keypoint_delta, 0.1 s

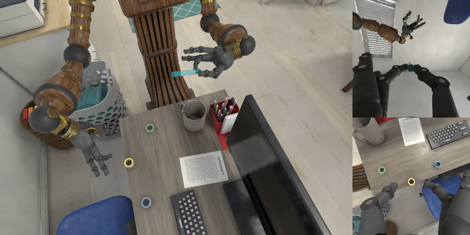R -291 675 249, 47 88 -3, -2 -3 -100, 58, tips 0 -39 145, 23 103 129, 0 37 147, -23 103 129. L 45 547 474, -80 -11 -59, 58 14 -81, 8, tips 0 13 144, 23 -87 141, 0 -13 146, -23 -78 145. Camera 928, -6 88 47, 100 7 0

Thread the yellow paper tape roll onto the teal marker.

R500521501t500500500i500499500m500500500r500499500 L500521501496498506505500493t500480490i500500500m500537477r500499500
